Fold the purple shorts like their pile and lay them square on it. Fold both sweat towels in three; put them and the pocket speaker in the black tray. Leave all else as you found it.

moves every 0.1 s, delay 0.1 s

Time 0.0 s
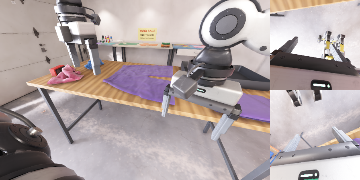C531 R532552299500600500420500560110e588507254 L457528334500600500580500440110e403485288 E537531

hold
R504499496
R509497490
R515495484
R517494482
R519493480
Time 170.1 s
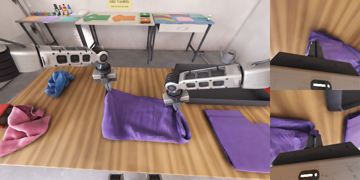C548 R557623329537593499593463497005e593537300 L460610354500600500600500509002e412532305 E500548

L501511506
L500507504
hold
hold
hold
hold
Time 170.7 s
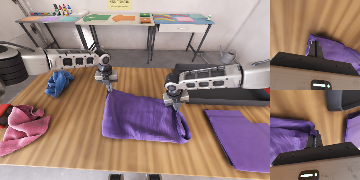C548 R557623329537593499593463497005e593537300 L461614356500600500600500507002e415535306 E500548

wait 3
L500504500
L499508501500501501500
L499512501
L498513501501501500500
L497515500
L497514500
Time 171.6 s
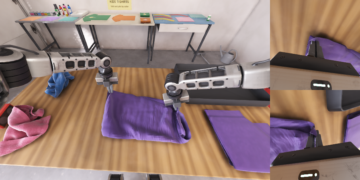C548 R557623329537593499593463497005e592537300 L460619357500600500600500506002e416538306 E500548

L499512500500501500500e503504500
L499510501e504502501
hold
L500502500
hold
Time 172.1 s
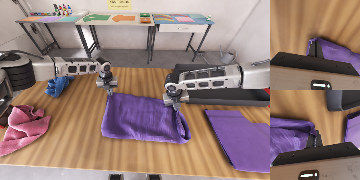C548 R557623329537593499593463497005e592537300 L459625357500600500600500505002e417540306 E500548

hold
L500500500500500500510
L500500500500500500507
hold
L500500500500500500497
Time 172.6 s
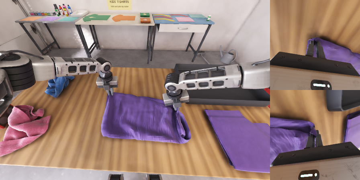C548 R557623329537593499593463497005e592537300 L459625357500600500600500505009e417540306 E500548

hold
L500500500500500500506
hold
hold
L500500500500500500510
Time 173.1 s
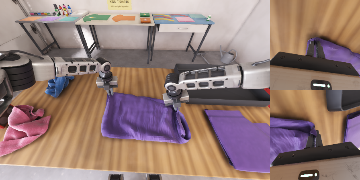C548 R557623329537593499593463497005e593537300 L459625357500600500600500505008e417540306 E500548

L500499500
L499499500500500500511
L499498500
L499498500500500500510
L499498500
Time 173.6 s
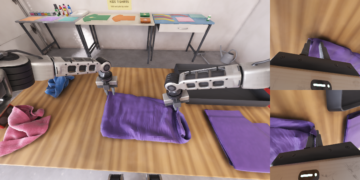C548 R557623329537593499593463497005e593537300 L459624357500600500600500505040e417540306 E500548

L499497500
L498494500
L496490500
L495487500
L495485500
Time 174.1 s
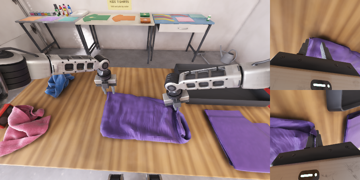C548 R557623329537593499593463497005e593537300 L458621357500600500600500506039e415539305 E500548

L496483500
L496484499500500500503
L498487497
L501490495500500499503
L505492492
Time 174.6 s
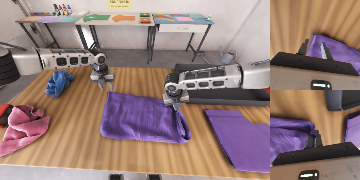C548 R557623329537593499593463497005e593537300 L456613356500600500600500505046e412534304 E500548

L509492489499501499504
L513492486
L517492483500501499504
L521492479e498491499
L524492477500500498504e503491502
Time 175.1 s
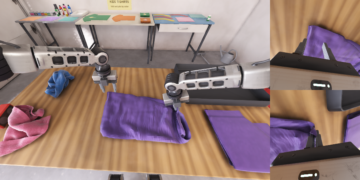C548 R557623329537593499593463497005e593537300 L463608349502600500600498504054e410532304 E500548

L527493475
L529494474500501498504
L531495474
L533495474499501499504
L533496475499501499500
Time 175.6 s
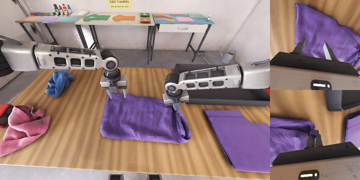C548 R557623329537593499593463497005e593537300 L478605335504600501600496503066e412529305 E500548

L533497476500501498504
L532498478e519499507
L531499480500500498500e521498506
L530500482
L530500483499500498500
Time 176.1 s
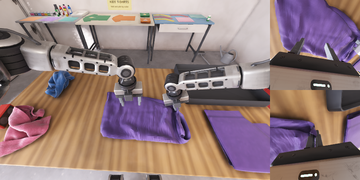C548 R557624329537593499593463497005e592537300 L495604323507600500600493502070e422529308 E500548

L530500483
L530500483500501498500
L530501483
L530501484500500498500
L530501484500500498500e527500502
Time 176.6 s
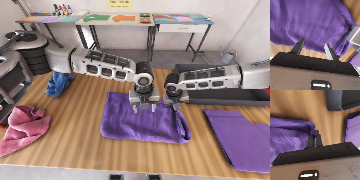C548 R557623329537593499593463497005e592537300 L511604314510600500600490501070e435531311 E500548

L530500485e526500500
L530500485500501498500e526503500
L529501485
L528503486500500499500
L528500487500500498500
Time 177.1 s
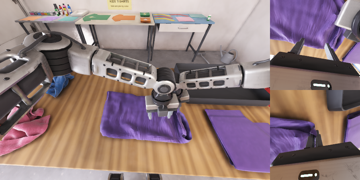C548 R557622329537593499593463497005e593536300 L527603306512599500599488501070e449531311 E500548

L527503487
L526503488500500498500
L526502488
L525502489
L523502490500500499500
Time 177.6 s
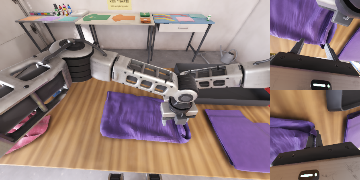C548 R557622329537593499593463497005e593536300 L541605300515599500599485501070e462534309 E500548

L522503491500500498500
L521503491e520501492
L520503492
L519503492500501499500
L514503494
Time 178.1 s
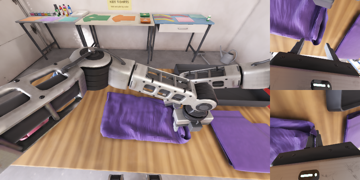C548 R557624329537593499593463497005e592537300 L552608295516599499599484501070e473537305 E500548

hold
hold
L500500500
hold
L500501500
L500505500500500499500
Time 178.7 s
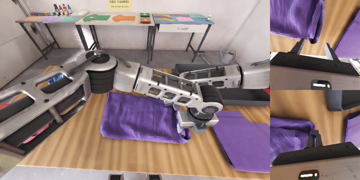C548 R557623329537593499593463497005e592537300 L555608294517599499599483500070e476538303 E500548

L501509501
L501512501501500498500
L502514500501500498500
L502515500500499498500
L502516500500499498500e499517497
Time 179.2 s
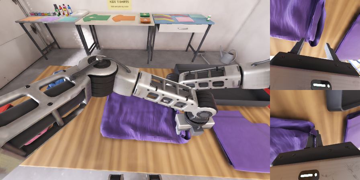C548 R557623329537593499593463497005e592537300 L556614294520598500598480500070e476541302 E500548

L501515501e498518497
L501514500
L501514501
L501512500
L501510500e500508497
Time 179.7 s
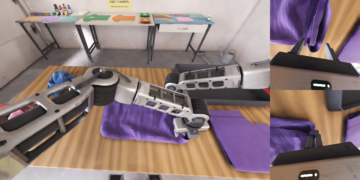C548 R557623329537593499593463497005e592537300 L556622294521598500598479501070e476548301 E500548

L501507499e500509497
hold
hold
hold
L500500501500500500488
hold
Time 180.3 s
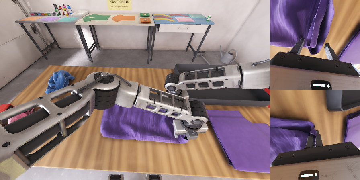C548 R557623329537593499593463497005e592537300 L557624294521598500598479501070e476551300 E500548

L500500500
hold
L500500500500500500489
hold
hold
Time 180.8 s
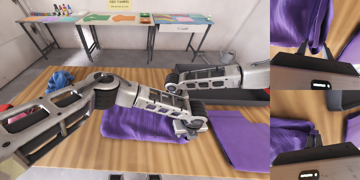C548 R557623329537593499593463497005e592537300 L557624294521598500598479501047e476551300 E500548

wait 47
L500500500500500500490
L500500500500500500490
L500500500500500500497
hold
hold
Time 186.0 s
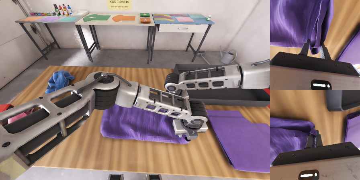C548 R557623329537593499593463497005e592537300 L557624294521598500598479501034e476551300 E500548

hold
L500500500500500500490
hold
L500500500500500500497
hold
hold
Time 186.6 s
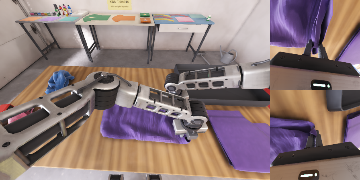C548 R557623329537593499593463497005e592537300 L557624294521598500598479501021e476551300 E500548

hold
L500500500500500500490
hold
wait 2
L500500500500500500494
L500500500500500500494
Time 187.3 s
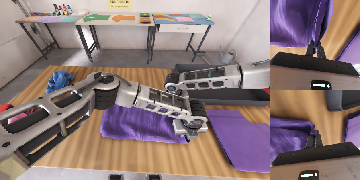C548 R557623329537593499593463497005e592537300 L557624294521598500598479501012e476551300 E500548

L500500500500500500495
L500500500500500500495
L500500500500500500495
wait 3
R499494500500500501500 L499494500500501500500
R497487500500500502500 L497487500500501499500
R495482501500500503500 L495482500500501499500
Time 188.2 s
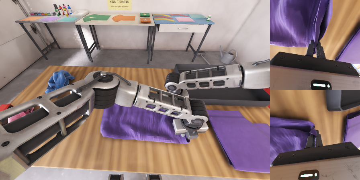C548 R557622329536593499593464497005e593537300 L556622294521598500598479500010e475550300 E500548

R494481501500500503500 L494481500
R494481500500500503500 L493480500500501499500
R492480500500501503500 L491480500
R490479500500500503500 L490479500499501500500
R489479501500500503500 L489478500
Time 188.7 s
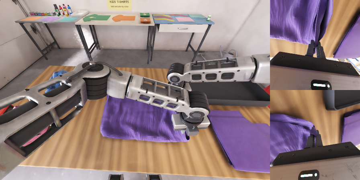C548 R553612329530595499595470497005e595532299 L552612294523597500597477499010e470546304 E500548

R488478501500500504500 L488478500500501500500
R487478500500500504500 L486478500
R484477501500500503500 L484477500500501500500e486484507
R481477501500500503500 L482476501
R478476501500500503500 L479475501500501501500
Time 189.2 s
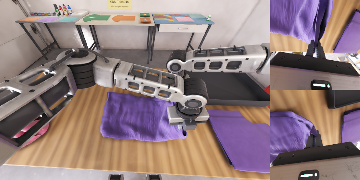C548 R546600330524597499597476497005e595527299 L545600294523597500597477497010e463539308 E500548

R476476501500500503500e489486506 L475475501500500503500
R473476501500500503500 L473475500500500503500
R471478501500500503500 L471477501500500503500
R469482501500500503500 L470481501
R468485501 L469484501499500502500
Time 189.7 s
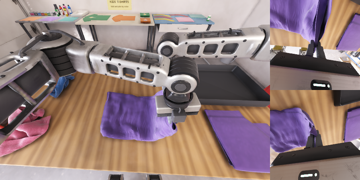C548 R532587330519598499598481497005e588521302 L531587295519598500598481497010e452531311 E500548

R467489501501500502500 L467488501500500502500
R466491502 L466491501500500502500e469491500
R465494501500500502500 L465493501500500502500e468491498
R464495501 L464494501500500502500
R464497501500500502500 L463495501500500502500
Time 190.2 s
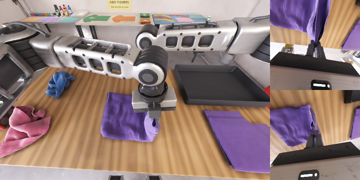C548 R514583331516599499599484497005e575520308 L513582295516599500599484497010e435527311 E500548

R463496502 L463495502500500502500
R464500501500500503500e469501505 L464500501499500503500
R465503501500500504500e473501503 L465503501500500504500
R466508502501501505500 L465508501500500505500
R466512501501501506500 L465512501500500506500
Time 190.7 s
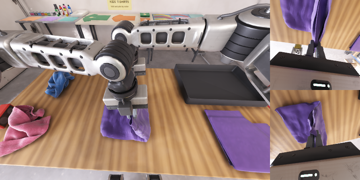C548 R495582331511599499599489497005e559520311 L494581296511599500599489496010e418526307 E500548

R467516501501500508500 L466516502500501507500
R468517501501500508500 L468517502500501508500
R470518501500501508500 L470518501500501508500
R472518501500501507500 L471518501501501508500
R475518501501501507500 L473517501501500507500e487502493
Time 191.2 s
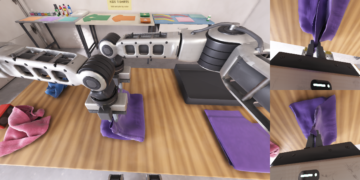C548 R478591332498600500600502495005e548527311 L476590297499600500600501495010e406528302 E500548

R477517501501500506500 L476517500500500505500e488501493
R479517501500500505500 L478517500500501505500
R480517501500501505500e486509498 L480517501501501505500
R481517501501501505500 L481517501501500505500
R483517500501500505500 L483518500500500504500
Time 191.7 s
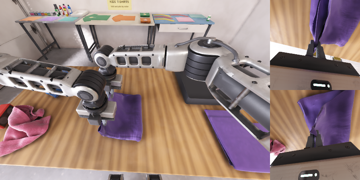C548 R466600332489599500599511494005e541534310 L464599297488599501599512494010e400530298 E500548

R485517500501500504500 L484517501500500504500
R486516501500501503500 L485517501500501503500
R487516501500501503500 L487516501501501503500
R488515500500500504500 L488515500501500503500
R490514500501500503500 L490514500500500503500
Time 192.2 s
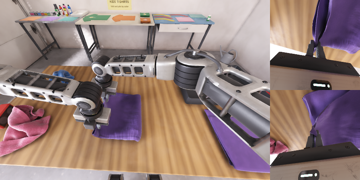C548 R458609332482598501598518494005e535540308 L456608297482598501598518493010e397534295 E500548

R492512500501500503500 L491513500500500502500
R495508500 L495508500
L498503500500500501500
hold
hold
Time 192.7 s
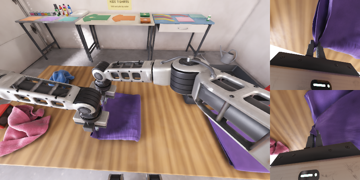C548 R455613332479598502598521494005e533544307 L453612297479598501598521493010e396537294 E500548

R499502501499501500500 L498502500
R497505501 L497505500
R494508500500500501500 L495509500500500501500
R494509500 L494511500
R494511500500501501500 L493512500500500501500
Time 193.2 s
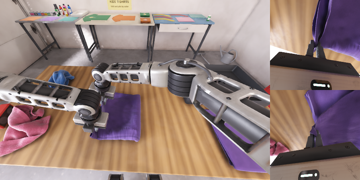C548 R454616333479598501597522493005e531545306 L452615297478598501597522493010e395538294 E500548

R493511500500501502500 L492512500500500501500
R493511500 L493511500
R494510500500500501500 L494510500501501501500
R494508501 L494509500
R495507500500501501500 L495508500500500501500
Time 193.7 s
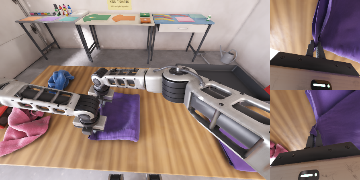C548 R451621333477597501597523493005e528549304 L448621297477597502597523493010e394540292 E500548

hold
hold
R500500501 L500500500
hold
hold
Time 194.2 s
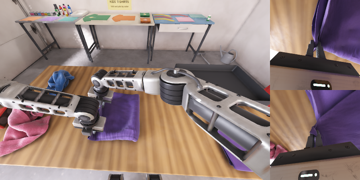C548 R450623333476597502597524492005e526550303 L447623297476597502597524493010e394541292 E500548

R500499500500499500510 L500499500500500501509
R500499500500499500517 L500499500500500501512e501497502
R499498500500500501500 L500499500e502496502
R499498499500500501515 L499498500500500501515
R499498499500500501500 L499498500
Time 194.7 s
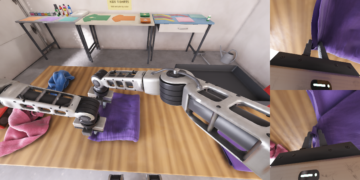C548 R449623333475597501597525492035e526551303 L447623297475597502597525493035e394541292 E500548

R499498500500500502513 L499498500500500502513
R498498500500500503500 L498498500500500502500
R497498500501500503500 L496498501500500503500
R491499500501500505500 L491498501500500505500
R485499501501499507500 L486498501501500508500
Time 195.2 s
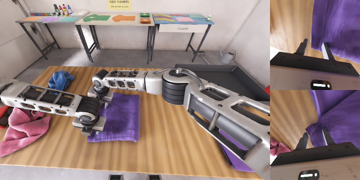C548 R448622333471596502595529493050e528551303 L445622298471596502595529493050e395541293 E500548

R480499501500499509500 L481499500501500509500
R479498500500500510500 L479499501501500509500
R483498500501500508500 L482498500500500508500
R489498500501500505500 L489497500500500505500
R494494501 L495495500
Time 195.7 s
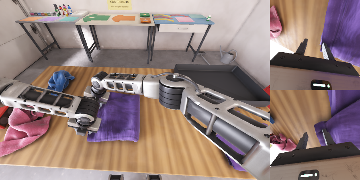C548 R439621333457590503590543494050e526554302 L436621298457590503590543493050e395540293 E500548

R498491500 L499491500500500501500
R501487500e504490506 L501487500
R503485500 L503484500500499499500
R503483500500500499500 L503483500e498488500
R504483500500499498500 L504483500500500499500
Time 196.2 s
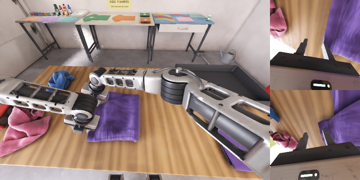C548 R439615333457590503590543494050e527550303 L436614298457590503590543494050e394537292 E500548

R504484500500499498500 L505485500500500498500
R505487500499500498500 L505487500
R503492500 L502492500
R501497500 L501497500
hold
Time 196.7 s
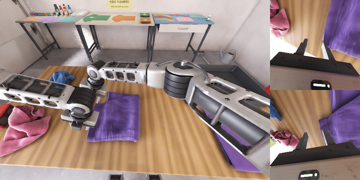C548 R440608333459591502591541494050e529546305 L438608298459591503591541494050e393533293 E500548

hold
R505499501500500499500 L505499500500500499500
R511498502500500498504 L511498500500500498504
R515497504500499498500 L515497500500500497500
R516496504500499498500 L516496500500499497500
R518496504500500497500 L518496500499499497500
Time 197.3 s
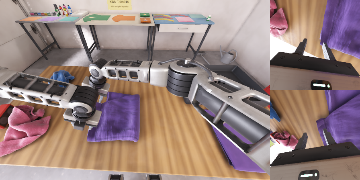C548 R444607334461592502592539494054e532545306 L442607298461592503592539494054e395533294 E500548

R519497504500500496505 L519497500499500497506
R521497504500500496500 L521497499500500496500
R522497505500499497504e515492505 L522497499500500496503
R523497505500499496500 L523497500500500496500
R524498505500500496503 L524498500500500496503
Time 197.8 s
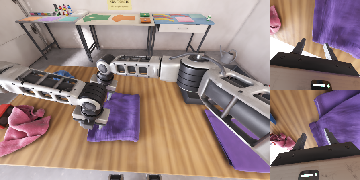C548 R455605336467594502594533495063e540542309 L452605298467594502594533495063e401534299 E500548

R525498505500500496500 L525498499500499496500
R525499506499500496504 L526499499499499496504
R525499506499499496500 L526499500500500496500e517502509
R526499506500499496500 L526500500500500495500e518501508
R526500506500500496500 L526500500500499495500e517503507
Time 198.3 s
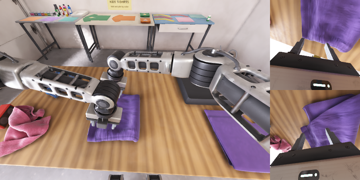C548 R468605339474596501596527495070e548540310 L466605297474596501596526495070e410536304 E500548

R526501506500500496500 L526501499500499496500e518504507
R525503505500499495500 L525502499500500496500
R525503505500499496500 L525503499500500496500
R524504505499500496500 L524504499500500496500
R523505505499500496500 L524504500500500496500
